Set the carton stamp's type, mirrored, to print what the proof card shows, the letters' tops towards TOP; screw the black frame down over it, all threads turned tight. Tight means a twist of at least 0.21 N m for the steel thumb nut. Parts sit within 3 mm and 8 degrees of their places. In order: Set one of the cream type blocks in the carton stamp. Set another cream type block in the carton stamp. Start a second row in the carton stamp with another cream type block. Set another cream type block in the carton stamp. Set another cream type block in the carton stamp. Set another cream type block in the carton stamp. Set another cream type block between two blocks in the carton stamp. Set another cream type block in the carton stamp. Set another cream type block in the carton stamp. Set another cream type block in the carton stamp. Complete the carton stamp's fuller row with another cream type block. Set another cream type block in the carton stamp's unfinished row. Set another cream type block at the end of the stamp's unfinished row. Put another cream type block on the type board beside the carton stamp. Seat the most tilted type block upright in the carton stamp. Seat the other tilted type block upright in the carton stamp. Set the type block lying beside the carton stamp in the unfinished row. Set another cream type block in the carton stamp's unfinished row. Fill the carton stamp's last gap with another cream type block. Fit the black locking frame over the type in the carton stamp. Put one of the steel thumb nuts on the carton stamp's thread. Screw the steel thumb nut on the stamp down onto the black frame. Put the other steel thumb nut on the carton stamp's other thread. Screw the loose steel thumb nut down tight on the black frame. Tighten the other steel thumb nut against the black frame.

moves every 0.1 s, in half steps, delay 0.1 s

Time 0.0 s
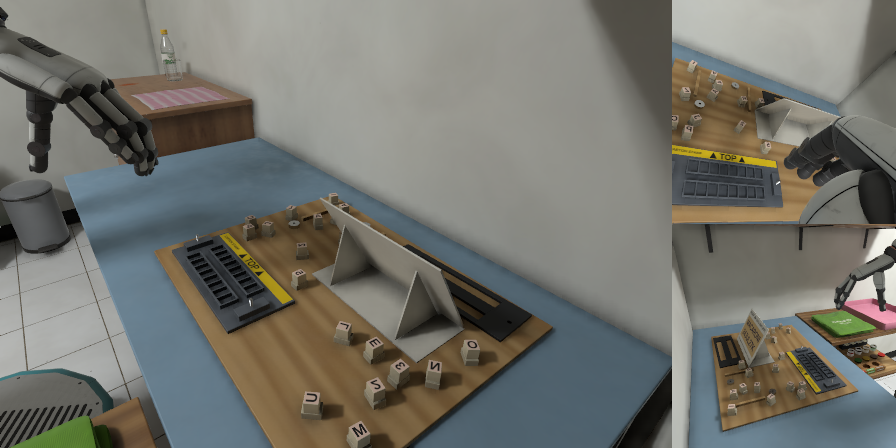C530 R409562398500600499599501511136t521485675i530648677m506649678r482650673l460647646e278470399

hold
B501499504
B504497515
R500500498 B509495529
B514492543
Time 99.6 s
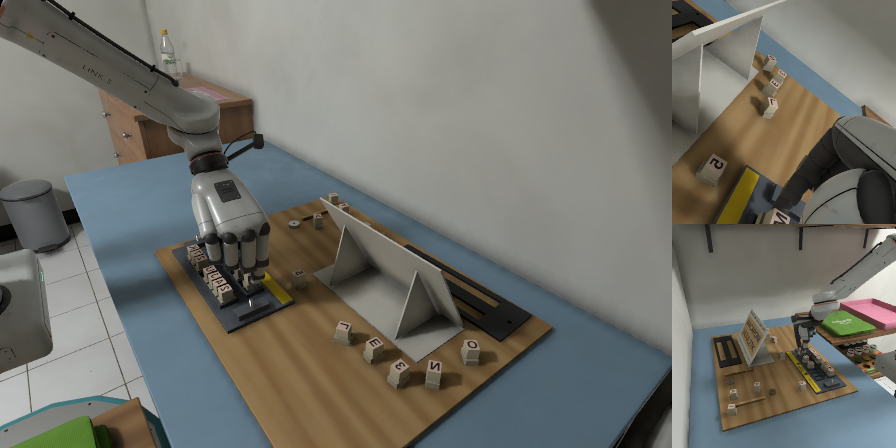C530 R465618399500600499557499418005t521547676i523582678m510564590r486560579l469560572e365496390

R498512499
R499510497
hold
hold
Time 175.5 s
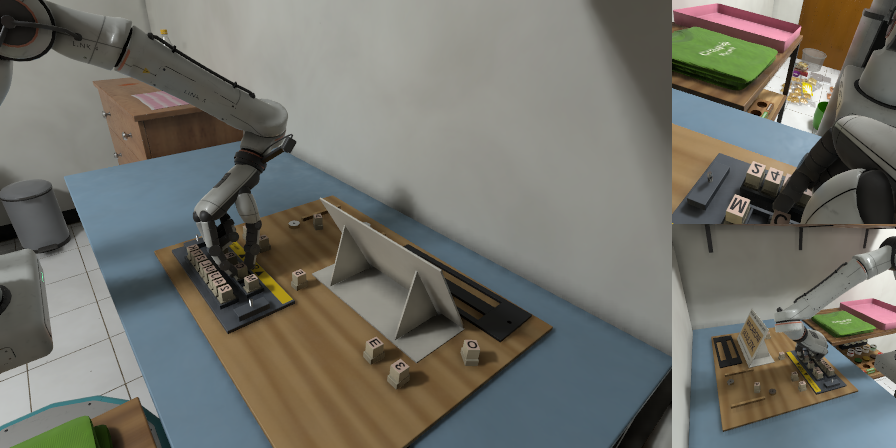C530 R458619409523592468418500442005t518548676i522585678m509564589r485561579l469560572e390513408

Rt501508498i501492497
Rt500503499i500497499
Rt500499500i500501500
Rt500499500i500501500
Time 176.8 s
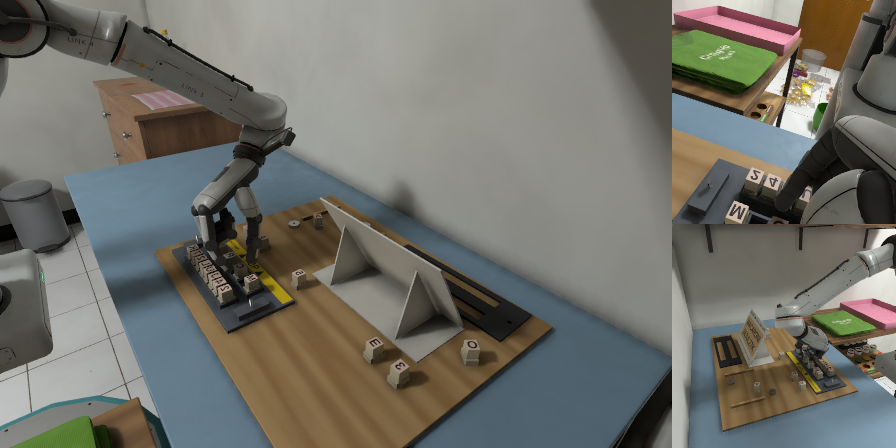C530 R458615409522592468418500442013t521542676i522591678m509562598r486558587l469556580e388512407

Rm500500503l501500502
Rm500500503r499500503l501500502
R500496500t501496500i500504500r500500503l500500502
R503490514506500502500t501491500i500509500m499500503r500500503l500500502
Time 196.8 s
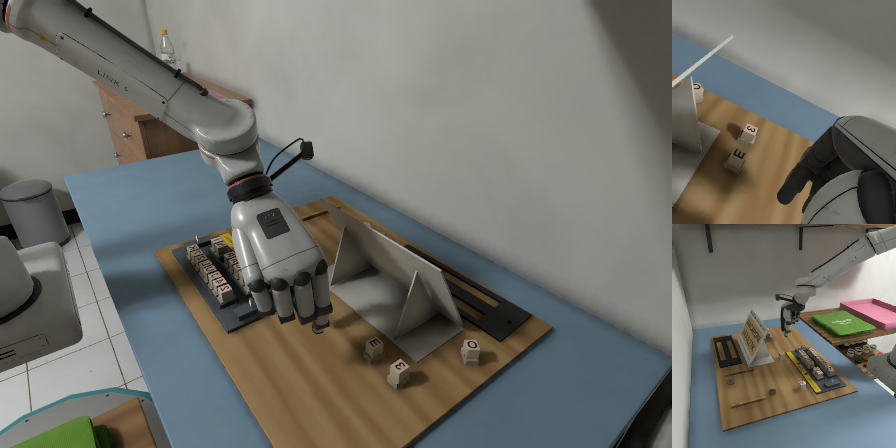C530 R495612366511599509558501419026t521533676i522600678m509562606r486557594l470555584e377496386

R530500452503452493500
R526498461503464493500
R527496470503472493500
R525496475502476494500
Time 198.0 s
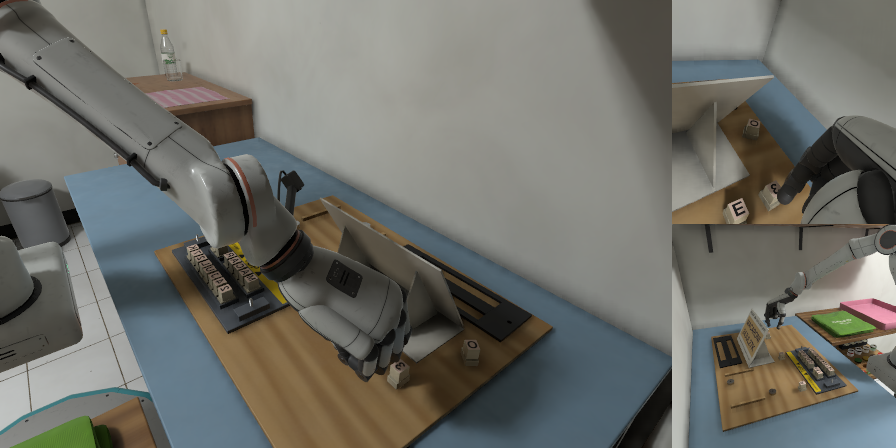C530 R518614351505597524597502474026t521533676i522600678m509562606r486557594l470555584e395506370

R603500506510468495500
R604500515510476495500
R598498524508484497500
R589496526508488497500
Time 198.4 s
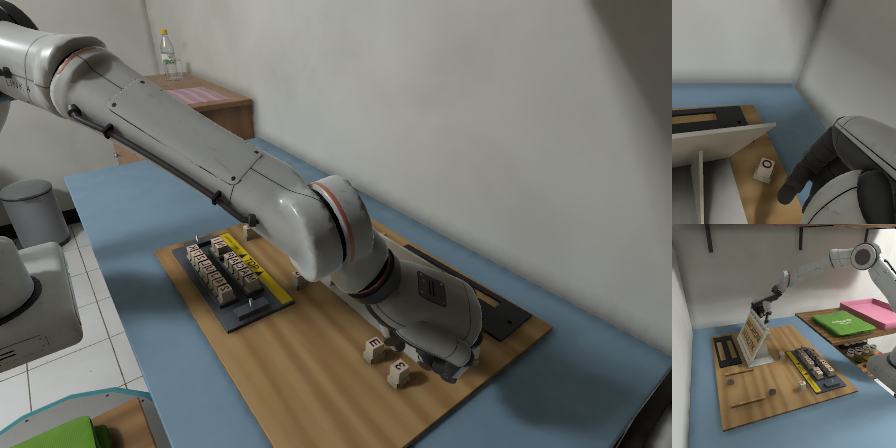C530 R540614354500595530600502494026t521533676i522600678m509562606r486557594l470555584e413523364

R579496524508492497500
R570500523506494496500
R553510519506496496500
R530520512503498497500
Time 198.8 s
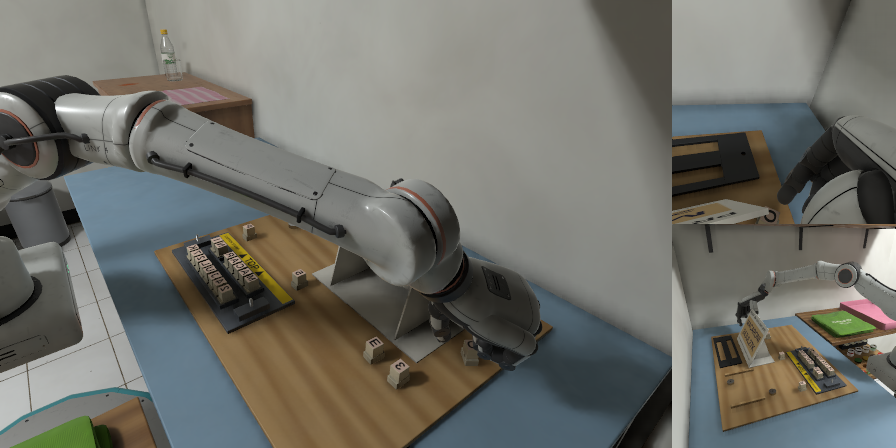C530 R556615359498594534600502500026t521533676i522600678m509562606r486557594l470555584e425542362

R515514506
hold
hold
hold
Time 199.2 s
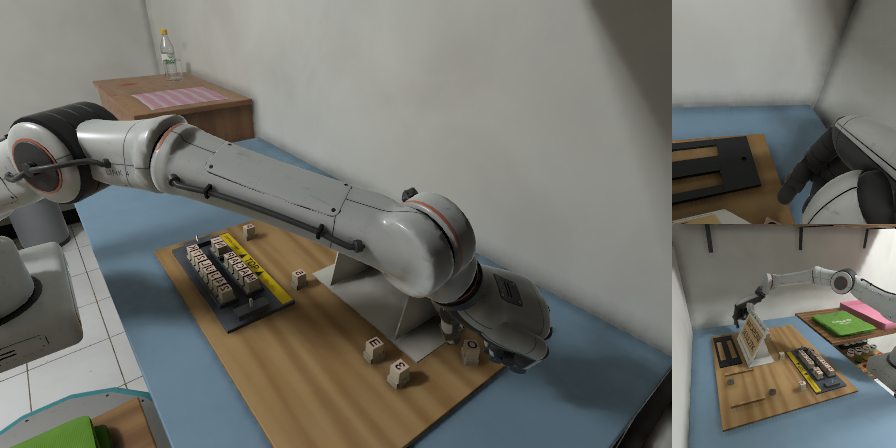C530 R558617360499594534600501500026t521533676i522600678m509562606r486557594l470555584e427545362

R497506501t500502500i500498500
R497516501t500505500i500495500
R497524501
R497522501t500504500i499495500
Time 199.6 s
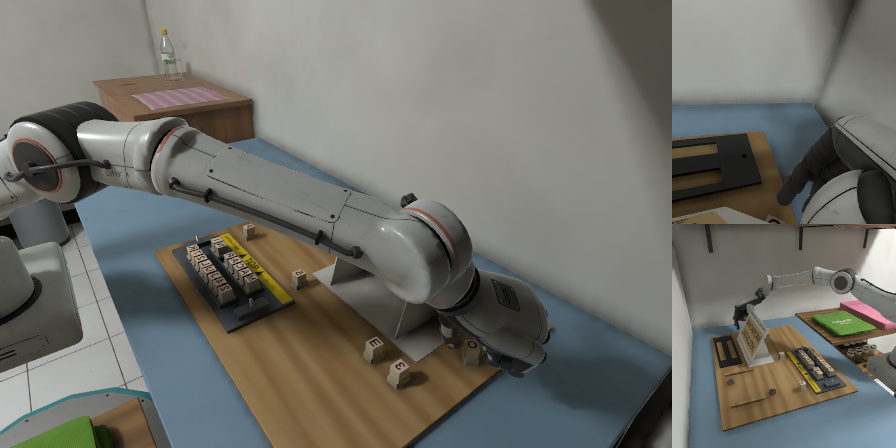C530 R558620360499594535600501500020t521537676i522596678m509562606r486557594l470555584e427546362

R497516501t500504500i500495500
R497506501i500495500
Rt500504500i500494500
Rt500504500i500494500
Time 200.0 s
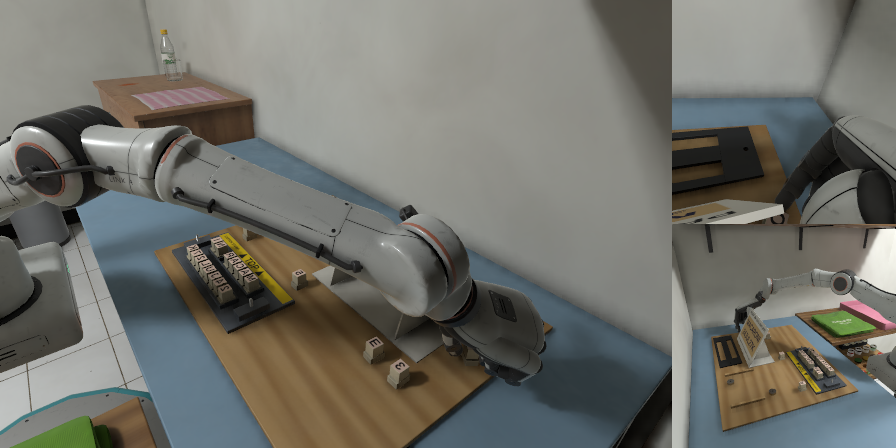C530 R558623360499594535600501500014t522541677i522590678m509562606r486557594l470555584e427546362

Rt500504500i501494500
Rt500504500i501494500
Rt500504500i501494500
Rt499504500i500494500
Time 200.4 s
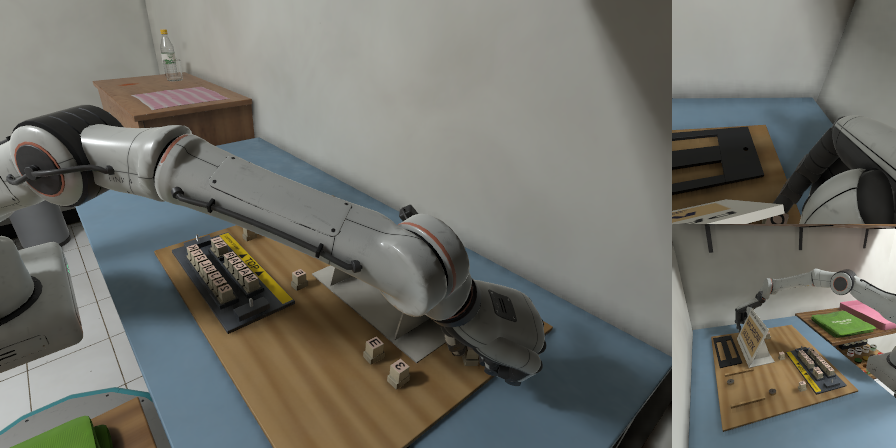C530 R558623360499594535600501500006t522546677i523584679m509562606r486557594l470555584e427546362

R497492501t500502499i500496498m500500499
R497486501t500507498i501492497m500500496r499501497l500501498
R497466501t501512496i502489495m500499495r500500496l501501496
R492448499t502513496i502489496m500500495r500500496
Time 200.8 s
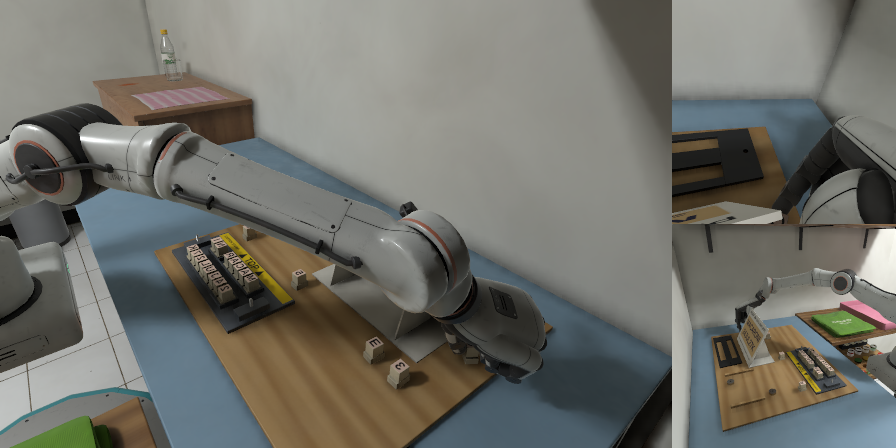C530 R558620360499594535600501500005t521546676i523581678m509562602r486557591l470556582e427545362

R464440494t502513496i502488496m500500495r500500496l501501496
R433446491500502500500m500500496r500500496l501501497
R414462490t501512497m500500496r500501496l501501497
R406488489502502501500m500500496r500501496l500501497
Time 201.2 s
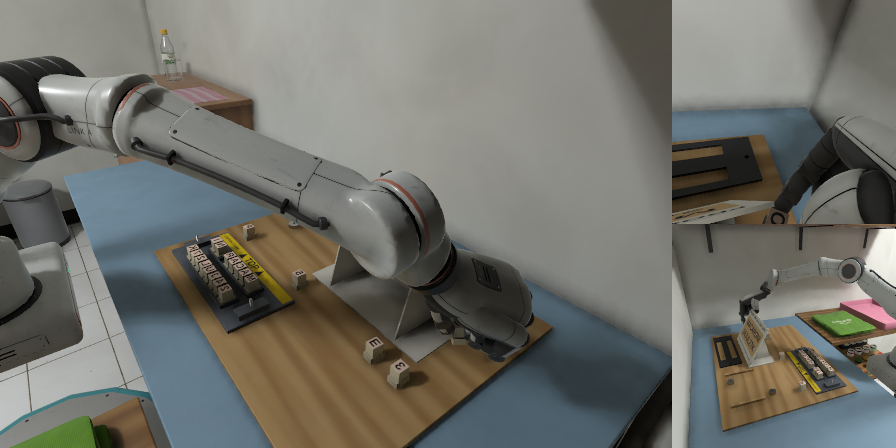C530 R546609359501594535600500499004t521547676i523582678m509562597r486557586l470557578e417527363

R399500488501502503500
R390498491499504502500m500500496r499501496l500501497
R379498497499506502500m500500496r499501496l500501497
R375500513501510503500
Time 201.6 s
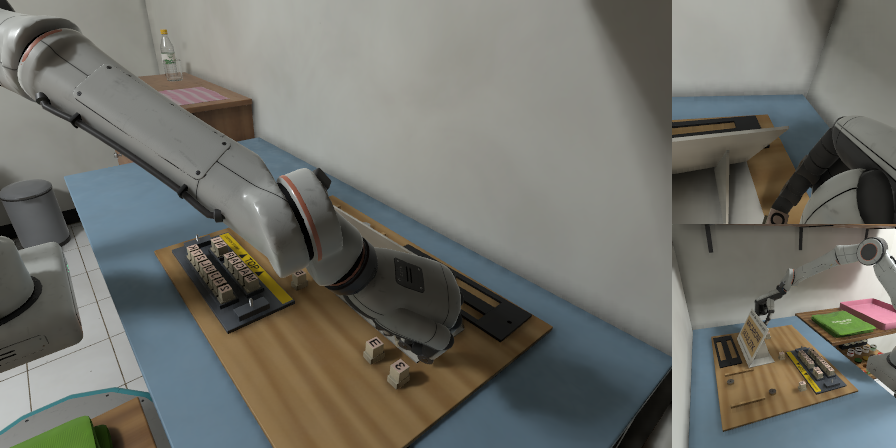C530 R523609357503594535600499495004t521547676i523582678m510563592r486558582l469559574e399510366

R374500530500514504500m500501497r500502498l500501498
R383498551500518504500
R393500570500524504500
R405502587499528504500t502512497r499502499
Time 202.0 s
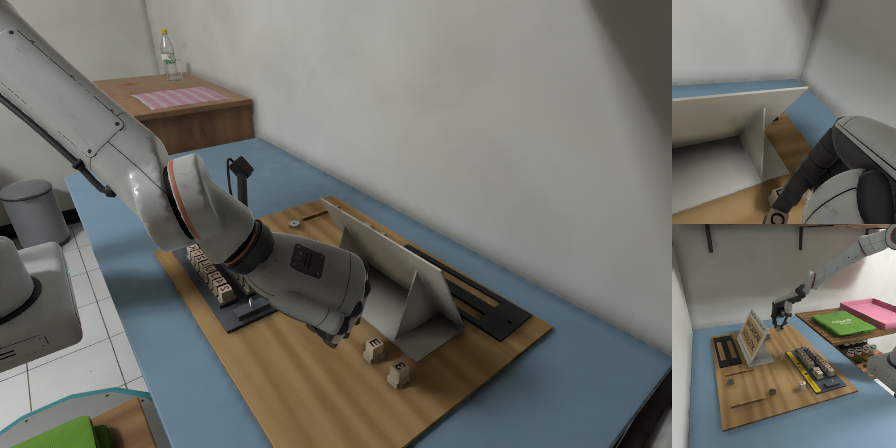C530 R497609367508593535598499479005t521547676i523582678m510564590r486560580l469560572e376496376

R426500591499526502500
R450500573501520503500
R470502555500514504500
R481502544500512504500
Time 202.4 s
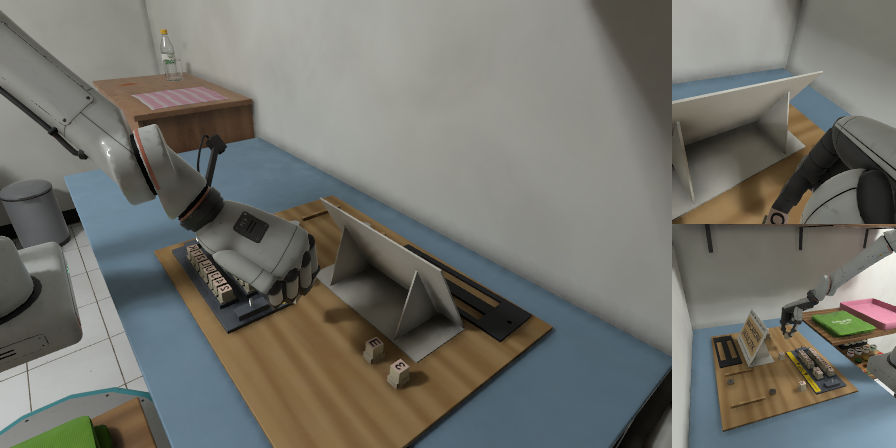C530 R485609383514594532593499463000t523553675i524575676m510564589r485561579l469560572e361492384

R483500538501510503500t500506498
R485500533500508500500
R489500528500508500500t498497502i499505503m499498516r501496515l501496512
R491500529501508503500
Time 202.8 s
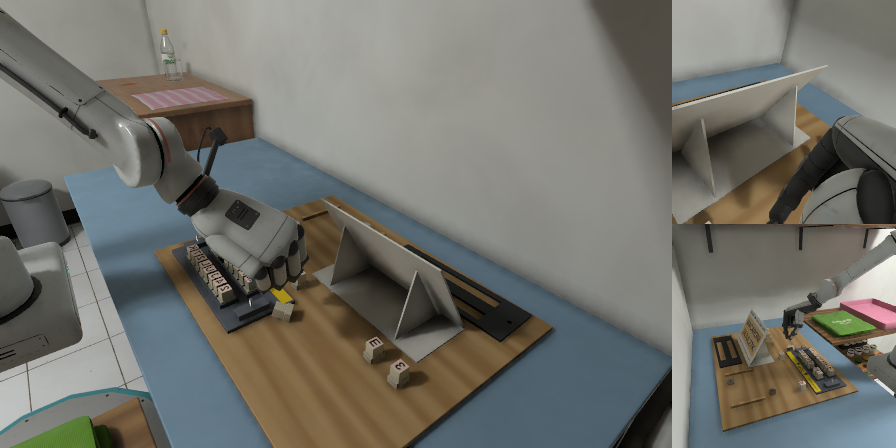C530 R482609390516594531590500456000t522555674i524574676m509562593r486560582l469558575e356492386

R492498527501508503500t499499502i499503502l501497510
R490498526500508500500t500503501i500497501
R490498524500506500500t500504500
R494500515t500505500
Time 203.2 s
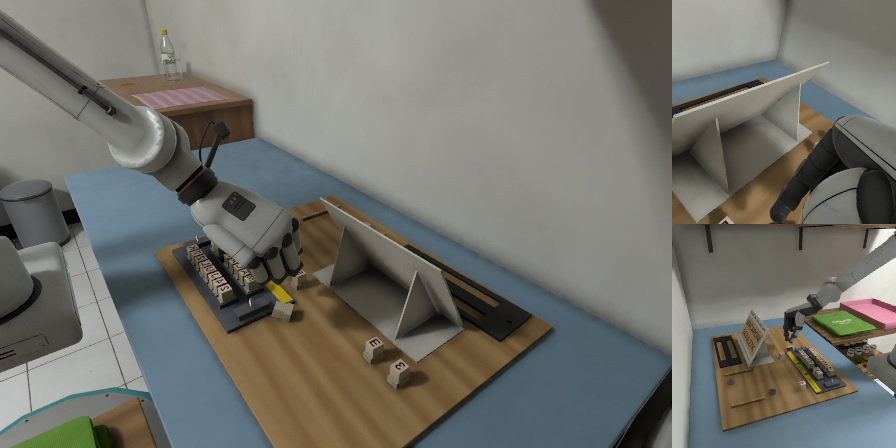C530 R481609395517594530587500451000t521555677i523576679m509561605r486557594l470555584e354492386

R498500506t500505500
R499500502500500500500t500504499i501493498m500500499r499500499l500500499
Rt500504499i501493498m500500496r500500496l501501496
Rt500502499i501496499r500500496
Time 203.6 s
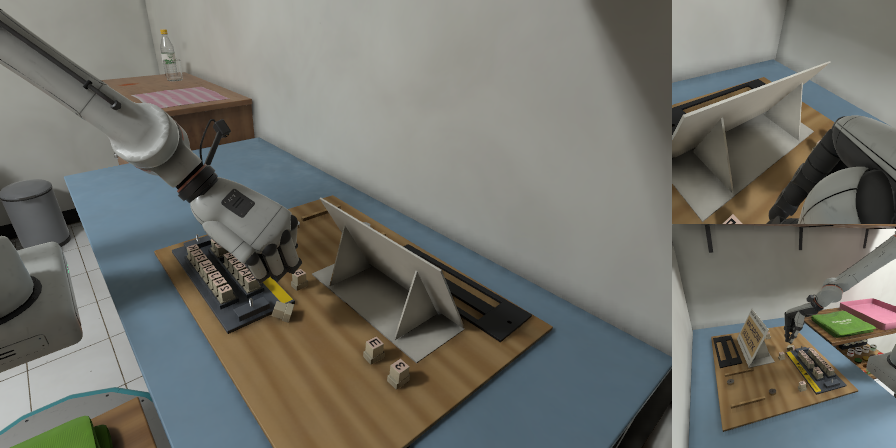C530 R480609396517594530587500450000t521556677i523574679m509562604r486557593l470556583e354492386

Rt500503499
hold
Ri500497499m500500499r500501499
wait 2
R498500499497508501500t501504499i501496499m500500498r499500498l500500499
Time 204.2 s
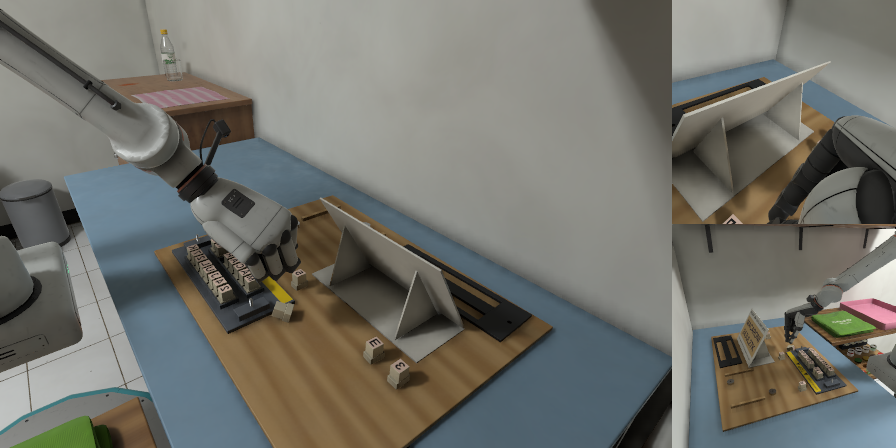C530 R480609396517594530587500450000t521556677i523574679m509562601r486558590l470556581e354492386

R497500497497514503500t500500499i500500499m500500499r499500499l500500499
R498498495493524506500t500489500i499512501m500500502r500500502l500499502
R497498492490538509500t500483500i498522501m500500506r500500503
R497498490486550509500t500479500i498524501r500500503
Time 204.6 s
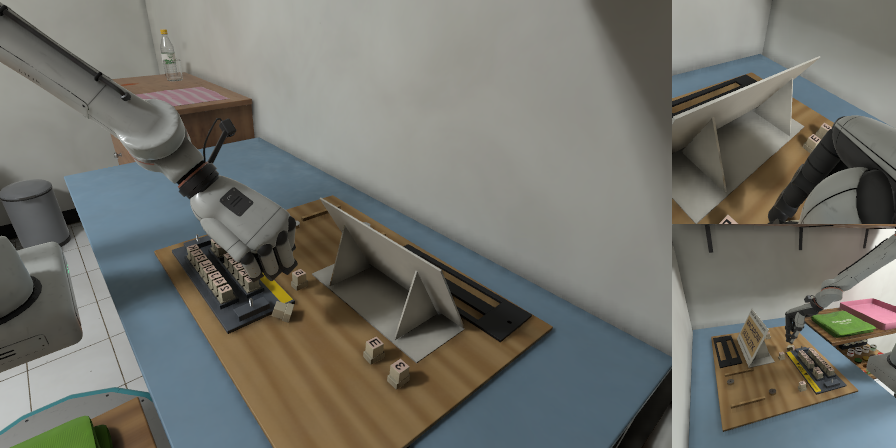C530 R480609394518595524579501438000t521551677i523578679m509561601r486557590l470556581e355492387

R498500488486556514500i498520500r500500503l500500503
R501500487486560518500i499508499
R499502487487560521500t500498500
R499504487490560520500i500499499
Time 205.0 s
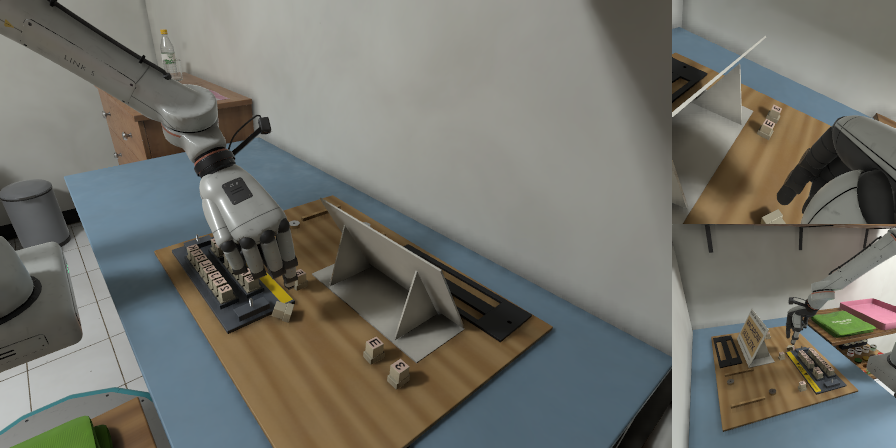C530 R480609390515599507545499411027t521533676i521601679m509562605r486557594l470555584e368494391

R497504486494560521500
R498508488496552520500
R499516491499536514500
R498520495500520511500
